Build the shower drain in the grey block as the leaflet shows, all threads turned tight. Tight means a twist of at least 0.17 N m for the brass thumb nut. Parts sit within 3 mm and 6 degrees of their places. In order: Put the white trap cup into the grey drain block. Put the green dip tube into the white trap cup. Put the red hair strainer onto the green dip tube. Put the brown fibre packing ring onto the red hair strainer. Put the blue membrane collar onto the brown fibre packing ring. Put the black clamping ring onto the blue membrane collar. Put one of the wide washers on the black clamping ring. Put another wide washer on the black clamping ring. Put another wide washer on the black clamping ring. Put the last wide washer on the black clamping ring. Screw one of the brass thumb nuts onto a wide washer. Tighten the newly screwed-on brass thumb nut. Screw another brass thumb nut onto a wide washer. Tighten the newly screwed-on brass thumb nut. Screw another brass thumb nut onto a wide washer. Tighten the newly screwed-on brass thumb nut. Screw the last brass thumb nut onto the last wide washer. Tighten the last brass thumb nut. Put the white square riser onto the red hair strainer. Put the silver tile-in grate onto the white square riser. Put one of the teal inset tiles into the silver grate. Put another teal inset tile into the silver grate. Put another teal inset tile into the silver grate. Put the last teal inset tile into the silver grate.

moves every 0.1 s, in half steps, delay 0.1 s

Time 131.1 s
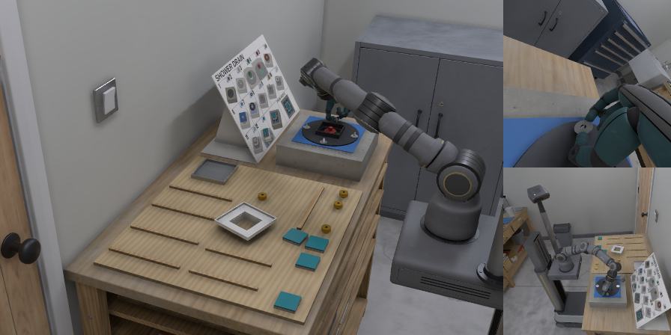C530 R572717696500600501592500539008t514525589i515553591m505537555e582670612

R499478502t501502500i500497500m500501499
R500472500t501502500
R500480500t501503501i500497501m500500508
Rt500503501i500497501m500499508
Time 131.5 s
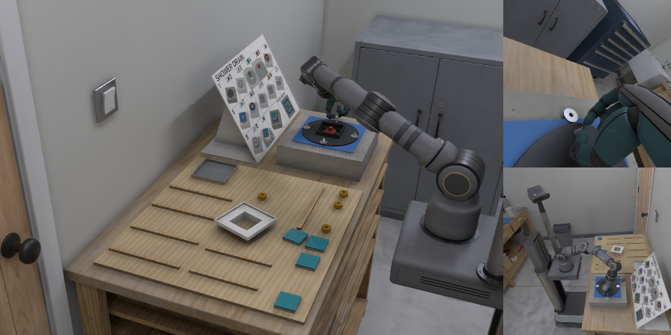C530 R572715696500600500592500539004t515527589i516549590m505537554e582669612

Rt500503501i500497501
Rt499504501i500496501
Rt500504500i501496500
R500498500t500504500
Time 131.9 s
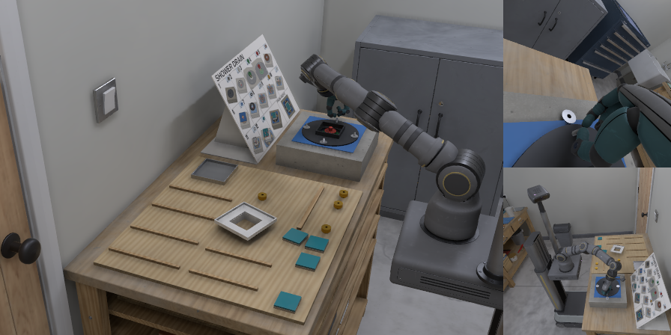C530 R573714696500600500592500539000t514531591i516545592m505536562e582669612

R500488500t500504500e500488500
R500470500t500504500e500470500
R500452500t500500499e500454500
R500438500t500502498i500497498m500500499e502446501
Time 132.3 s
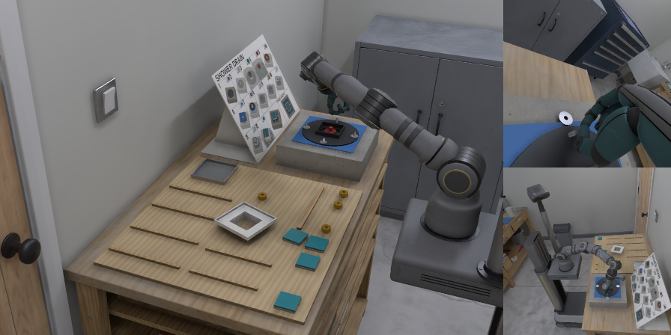C530 R572711696500600500592500539000t514534591i516544592m505536562e582667612

R500436500i500496498m500500497e502446501
R500442500e502446501
R500448500t501502499m500500497e500448500
R500452500e500450500
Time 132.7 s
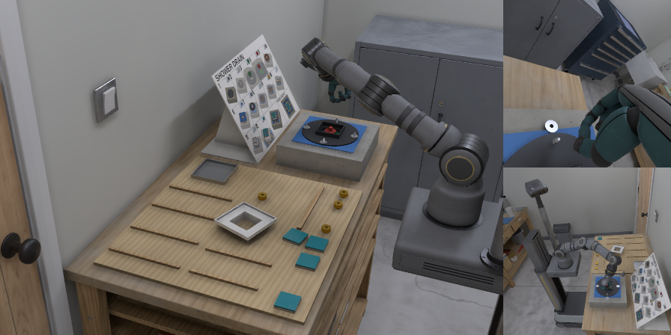C530 R572702696500600500592500539000t514534590i516543591m505536560e583658612

R500464500m500500498e496454498
R500480500
hold
hold
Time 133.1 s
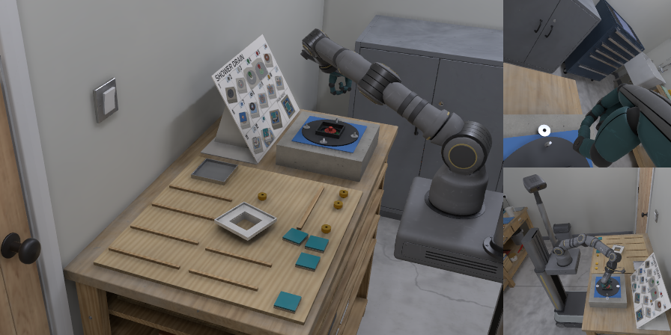C530 R572695696500600500592500539000t515533590i516542591m505537558e582650612

Rt500502499i500498499
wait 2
B501498500
Rt501501499 B508491499
B516481499
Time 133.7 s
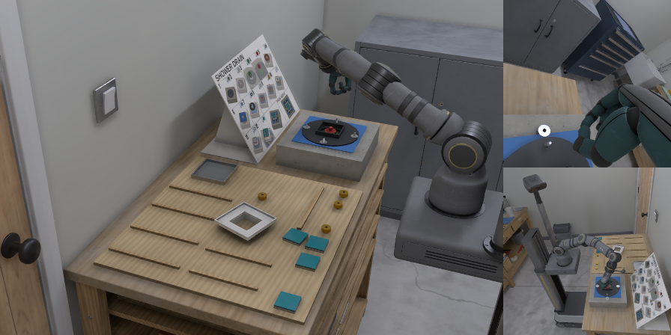C530 R572695697500600500592500539000t514533590i516542592m505536557e582650612

B521476499
B518480499
Rt500502499i501499499
hold
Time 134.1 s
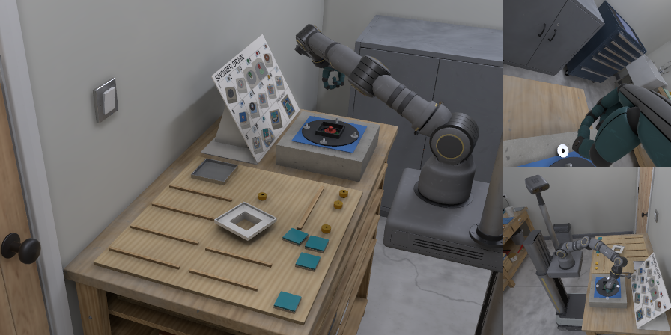C530 R568695709500600500592500539000t515533590i516542591m505536557e578650623

hold
hold
hold
hold
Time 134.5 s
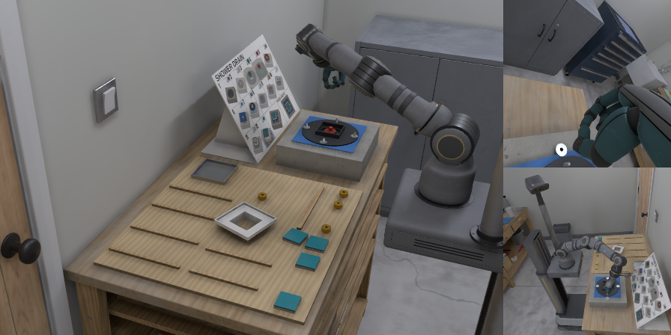C530 R569695708500600500592500539000t515533590i517542591m505536557e578650623

hold
R503512497500506500500
R507528494500514500500t500497500i499503500m500500501
R510544491500526500500t500491501i499511501m500500504
R513552490501534498500t499487501i498516501m500500505
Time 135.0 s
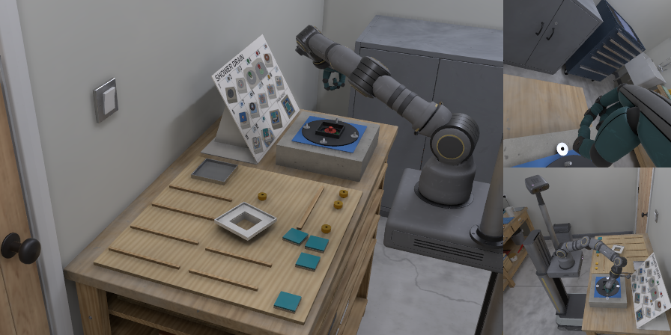C530 R569697707500600500593500536000t515533590i517543591m505536557e578651624

R514556488501540498500i498513500
R514556488501542498500
R514556488501542498500t500498500
R514556488499542497500
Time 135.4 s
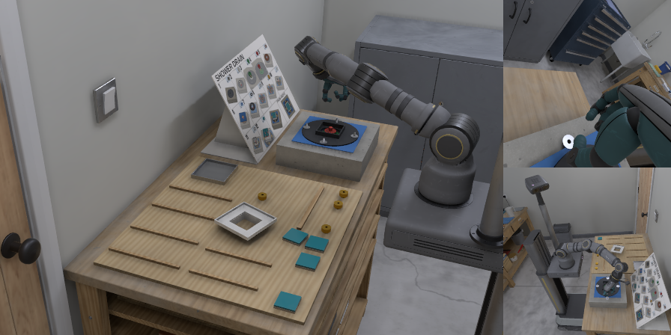C530 R572706705501600501599499515014t514521591i515558592m505536562e578656627

R513552490498536499500
R510544491500526500500
R507526494500516500500
R504512495
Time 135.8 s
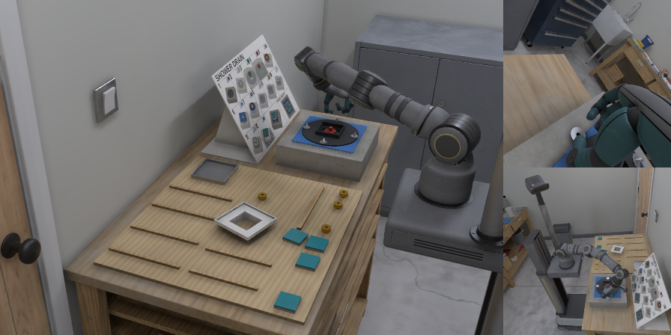C530 R574715704502600500600498493015t514520591i514559591m505536562e580663632

hold
hold
hold
hold
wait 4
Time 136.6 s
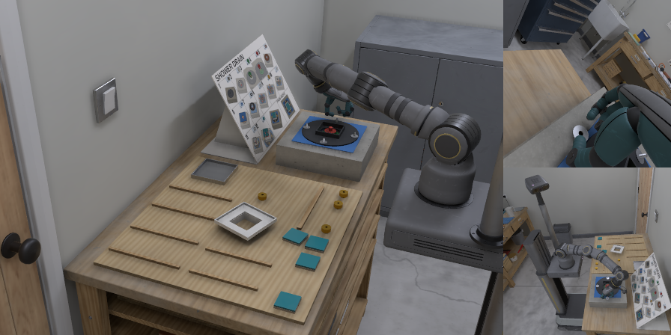C530 R574717703502600500599498489015t514520591i514559591m505536562e580664632

R501500498
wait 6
R500498500
hold
hold
hold
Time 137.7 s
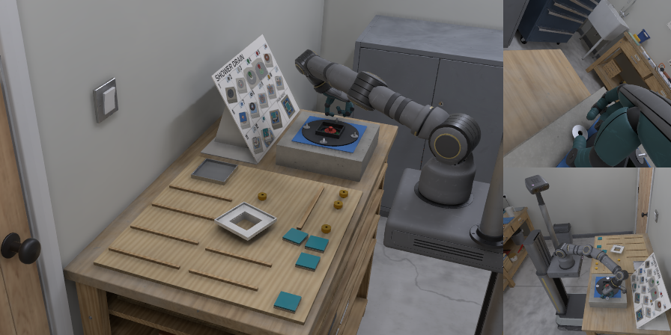C530 R574717703502600500599498489015t514520591i514559591m505536562e580664632

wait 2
R501504494
R502510490
R502518490500498500500
R501522494
hold
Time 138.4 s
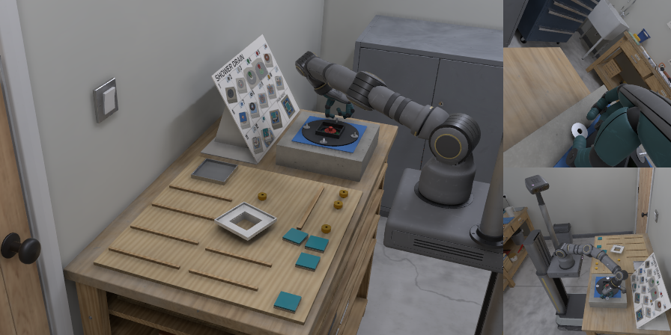C530 R574718702502600500599498490015t514520591i514559591m505536562e579663630

R500508500
hold
R500506500
Rt500499501
Rt500502501i500497500
R500504500t500504501i500495500
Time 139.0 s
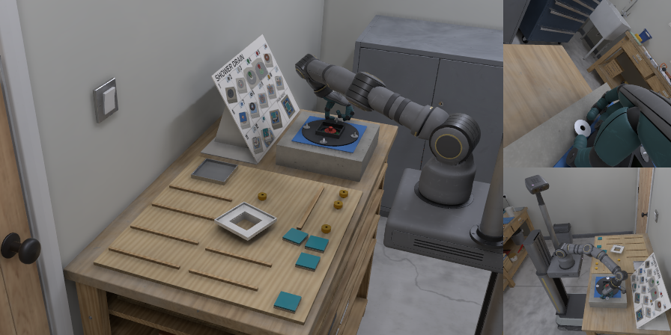C530 R574720701502600500600498490014t514521590i514559591m505536562e578663630

hold
R502502501i501495500
Ri501495500
Rt501502500i501495500
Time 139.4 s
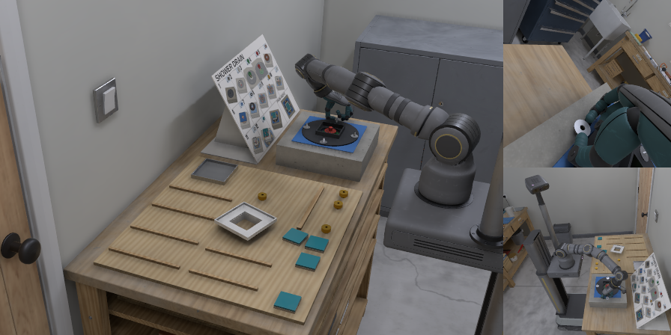C530 R574720701502600500600498490009t514524590i515553592m505536562e578663630

Rt501499500i500499500
R500502500t501502499i500498498m500500498
Rt500504499i500497498m500500497
Ri500497499
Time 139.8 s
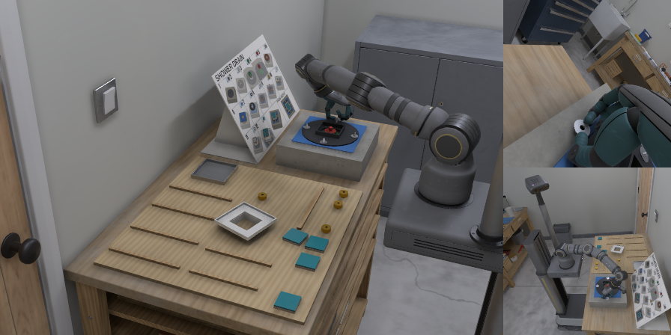C530 R574720701502600500600498490006t514525590i515550591m505537561e578663630

Rt500502500m500500497
Rt500502500i500498500m500500497
Ri500498500
Rt500502500i500498500m500500497
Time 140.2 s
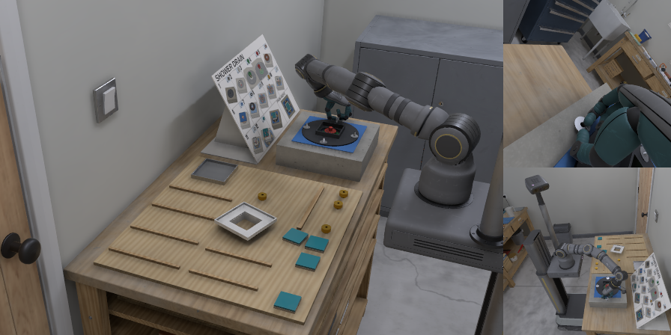C530 R574720701502600500600498490001t514528589i516547590m506537558e578663630

Rt500502500i500498500
Rt500502500i500498500m500500498
Rt500502500i500498500m500501498
R500498500m500501499
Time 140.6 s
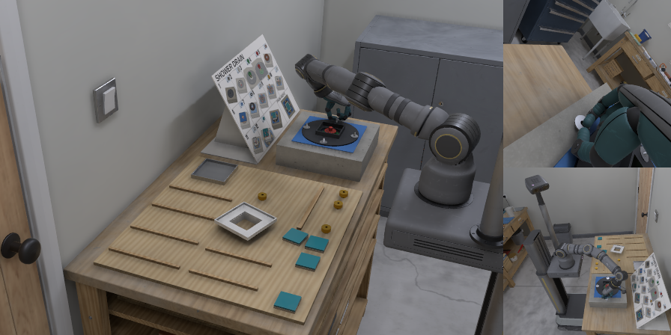C530 R574720701502600500600498490000t514530589i516545590m506537555e578663630

R500492500t500498501i499504501m500500502
R500482500t500492502i499511501m500500504
R500472500t499490501i498514501m500499507
R500466500t500491501
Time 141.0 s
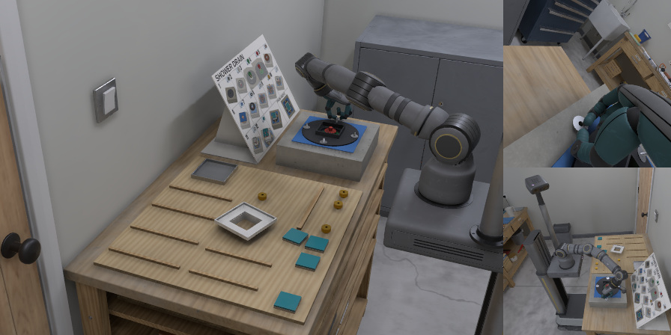C530 R574718701502600500599498490005t514527591i515551591m506537557e578663630

R500464500t500495500m500500504
R500468500500496500500
R500480500500480500500
R500490500500464500500
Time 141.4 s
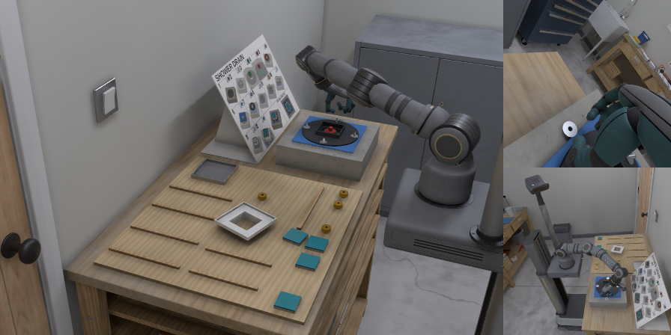C530 R574713701502600500600498492015t514520591i514559591m506537562e579660630

R501496498498450499500
R500498500498442499500
R500500500498434499500
R500500500500430500500
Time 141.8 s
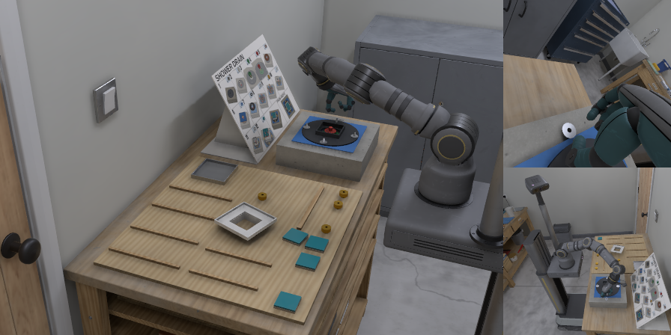C530 R574712702502600500598498521015t514520591i514559591m506537562e575654622

R501500498500426500500
R501498498500424500500
R500500500498422499500
R500500500498418499500
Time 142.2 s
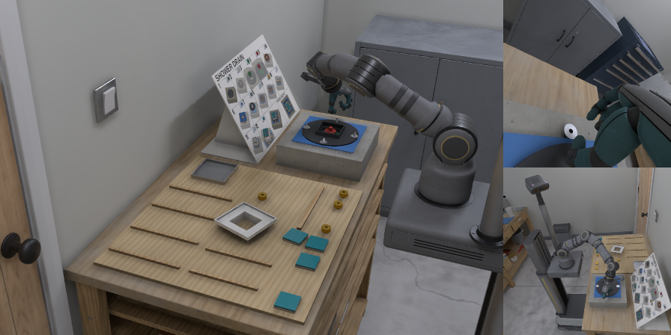C530 R574712701502600500579499561015t514520591i514559591m506537562e575645612

R500500500500416500500
R500498500499414502500
R498500499499414502500
R499500502497414501500
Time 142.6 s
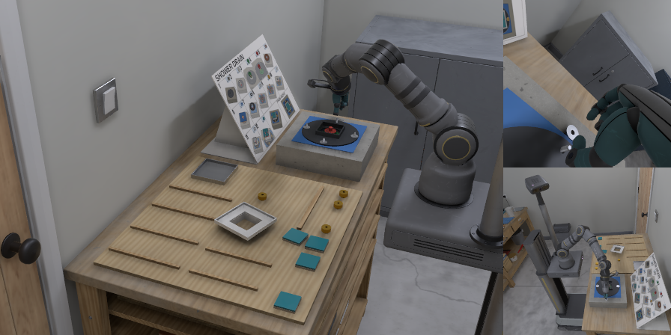C530 R575712701502600500539499592015t514520591i514559591m506537562e581634607

R499500502498414499500
R499498502500414500500
R500498500499414502500
R500496500499416502500e622472556
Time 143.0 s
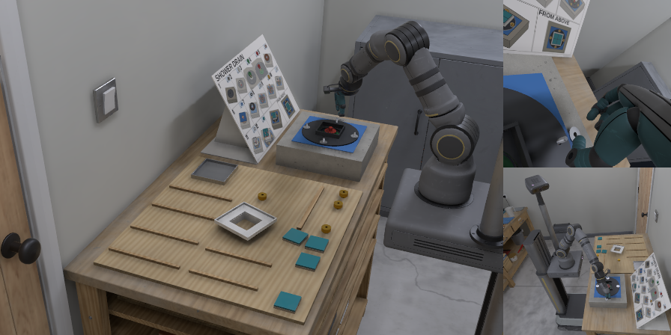C530 R574713701502600499489501599015t514520591i514559591m506537562e596623612

R501494503499418502500
R498492504499420502500
R498494504499424502500
R499494502499426502500
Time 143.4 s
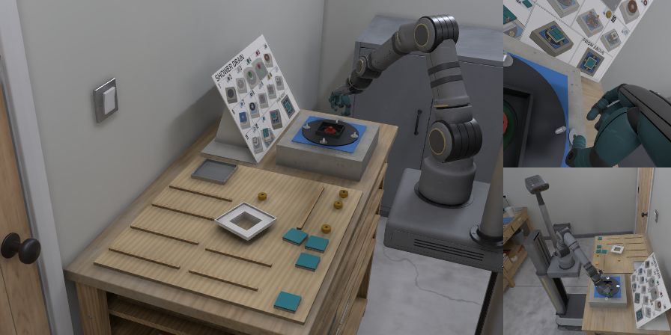C530 R575712701503600500443502582015t514520591i514559591m506537562e616620622

R499496502498432504500e565526543
R499498502498436504500
R497500501497442503500
R499502502495450502500
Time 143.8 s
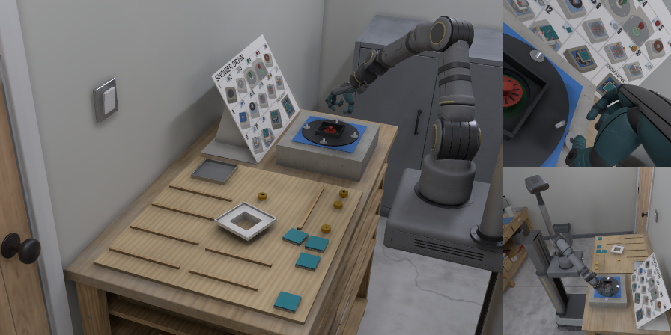C530 R575712701502600500416501554015t514520591i514559591m506537562e628624629

R503508503489468506500
R506514507480486511500
R507518509474496515500
R507520509471500516500
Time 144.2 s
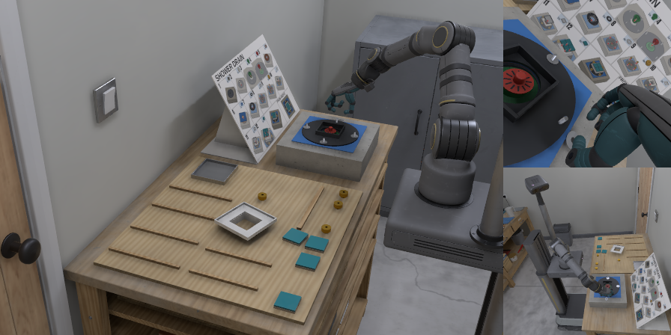C530 R575713702498600493407501537015t514520591i514559591m506537562e632629635

R507522509475500513500
R506522507481502509500
R505514504489502506500
hold
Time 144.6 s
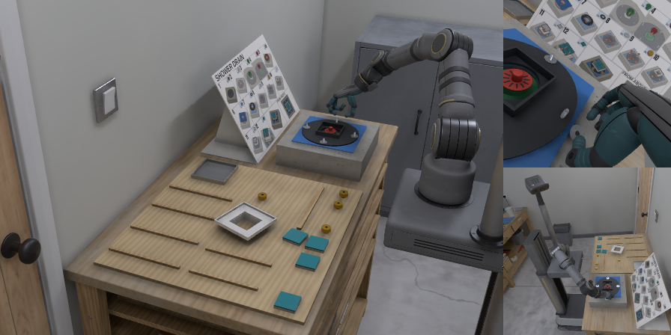C530 R576717703491597479407499538015t514520591i514559591m506537562e634636641

hold
hold
R499504497504500500500
R499510497507500499500
R500514496507500499500
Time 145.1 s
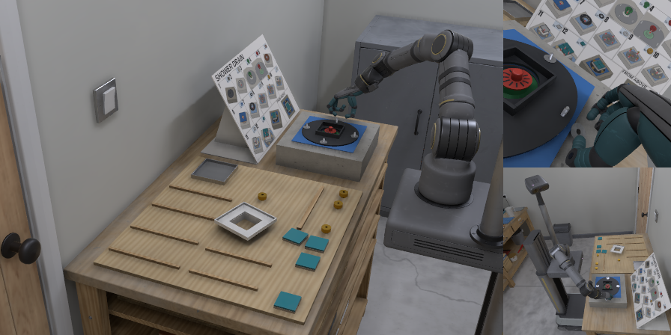C530 R576717703490597478407499538015t514520591i514559591m506537562e634638642

R499514497506500501500
R498510499504500500500
hold
hold
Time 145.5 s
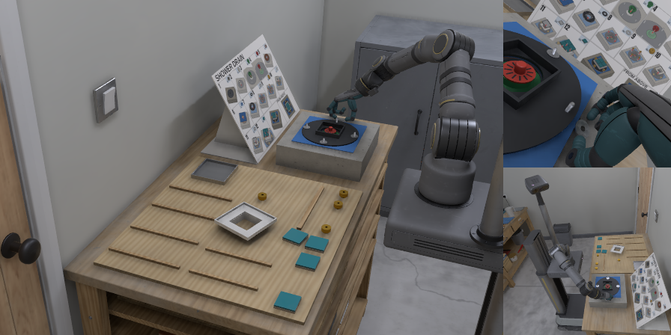C530 R576720703490598482408497538015t514520591i514559591m506537562e635637642

R500500500
hold
Rt500503500i500497500
Rt500505500i500495500
hold
Ri500495500
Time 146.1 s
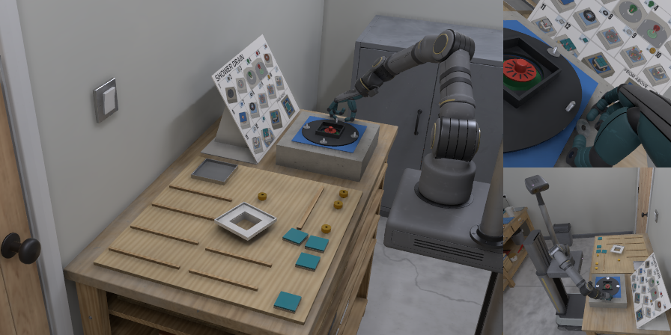C530 R576720703490598482407497538012t514522591i514556591m506537562e635637642

Rt500502500i500495500
Ri500495500
R498500499t500500499i500499499
Rt501502498i501497498m500500497
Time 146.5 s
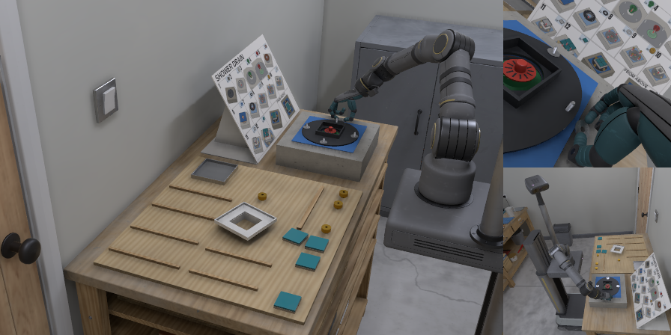C530 R576720703490598482407497538008t514524591i515552592m506537562e635637642

hold
R498502499t501505498i501496498
Rm500500497
hold
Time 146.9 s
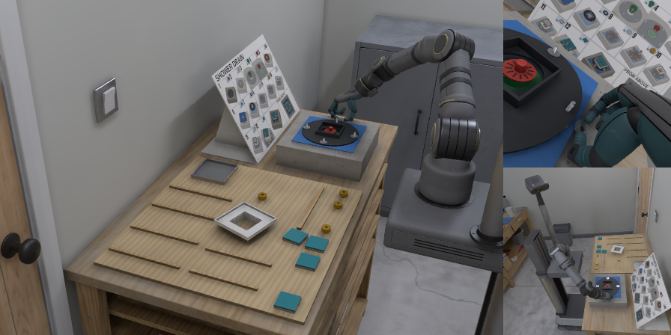C530 R576720703490598482408497538008t515524591i515552592m506537559e635637642

R498502499m500500497
hold
Rm500500498
hold
hold
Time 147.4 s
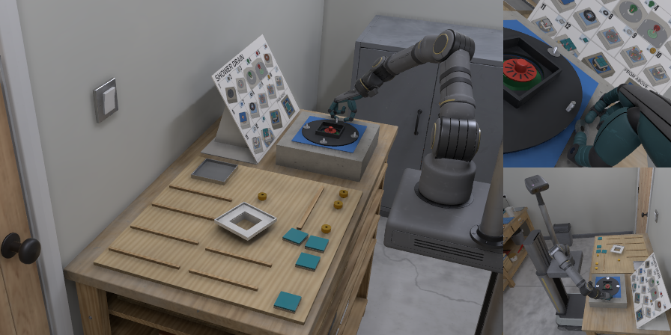C530 R576720703490598482408497538008t515524591i515552591m506537555e635637642

R500498500
R500496500
R500490500
R498482499
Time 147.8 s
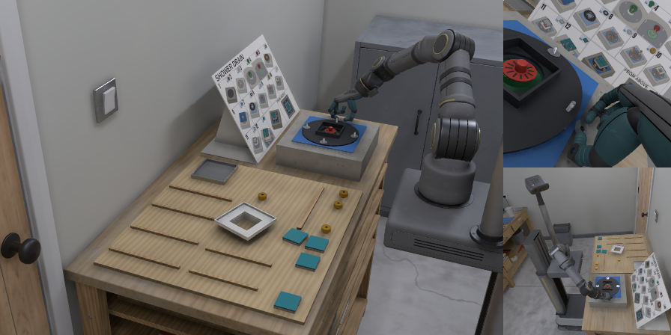C530 R576720703490598482407497538008t515524590i515552591m506537555e635637642

R496474498508500497500
R494468493515500491500
R489472485523500486500
R482482475524500484500
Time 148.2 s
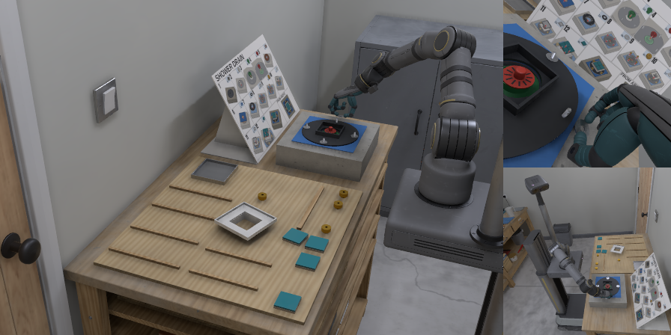C530 R576716702493599487407498538008t515524590i515552591m506537555e635634640

R478492471521498487500
R477498473515498491500
R484500482
hold
